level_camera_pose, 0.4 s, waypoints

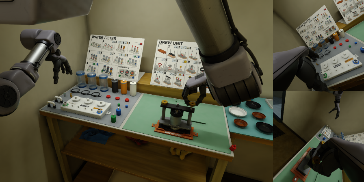R 248 398 648, 1 100 0, -97 1 25, 18, tips 15 30 124, 22 65 125, 5 61 125, -12 43 56, -28 40 51. L -354 333 774, 0 100 0, -18 0 -98, 96, tips 15 12 123, 26 -105 124, 5 -106 125, -16 -106 122, -40 -102 103. Base. Camera 569, 0 47 88, 100 -1 0
R562600412501600500403501525018t500500500i500500500m500500500r500500500l500500500 L412583444500600500482500402096t500500500i500500500m500500500r500500500l500500500 B500500500

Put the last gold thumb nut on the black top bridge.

R562602412500600500403500525003t502518494i499489497m500493497
